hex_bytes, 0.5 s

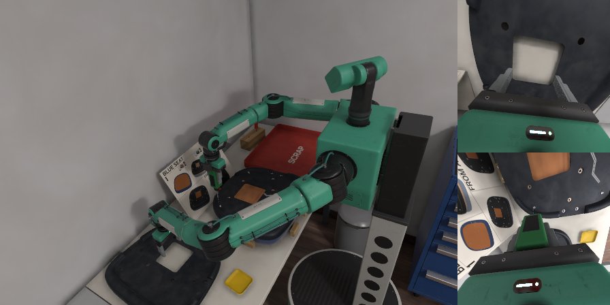R -148 885 1097, 0 100 1, 79 1 -61, 42. L -353 1059 879, 0 100 1, -56 1 -83, 88. Base. Camera 1877, -5 56 83, 100 10 0

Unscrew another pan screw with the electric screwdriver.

812818934800800800B64800800800800800800333800800800
